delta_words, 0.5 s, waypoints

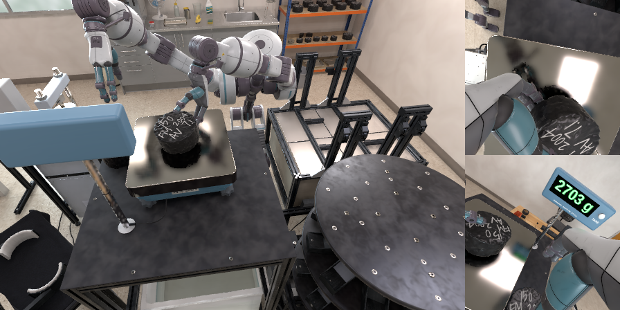R -415 442 788, 0 100 0, 13 0 -99, 119, tips 21 -14 152, 30 130 154, 6 130 155. L -184 552 745, -55 39 -74, -24 -92 -31, 88, tips 22 -4 153, 34 -114 155, 9 -111 155. Camera 1430, -1 71 71, 100 1 0

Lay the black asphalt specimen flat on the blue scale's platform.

R right 1 up 1 away 1 tipaway 0t500500500 L right 18 down 2 away 25 tipaway 3 tipright 1 close 2t500500500i500504501m500500499
